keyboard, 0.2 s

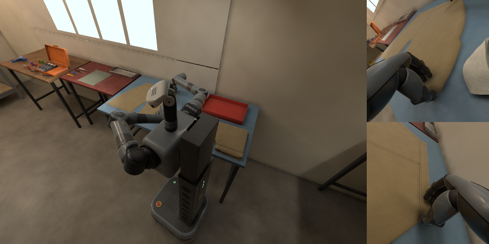R -90 946 1417, -2 100 0, -63 -1 77, 34, tips 18 19 124, 26 70 125, 6 69 125, -14 68 121. L -164 947 987, 0 100 2, 53 1 -85, 32, tips 17 -22 124, 26 -70 125, 6 -70 125, -14 -68 121. Base. Camera 965, 1 70 71, 100 -1 0

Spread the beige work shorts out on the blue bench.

R> a2 w3 x10 thumb 0 2 -1 index -1 -2 0 middle 0 -3 0 ring 0 -3 0 L> a2 w3 x10 thumb 0 -1 0 index 0 3 0 middle 0 2 0 ring 0 3 0
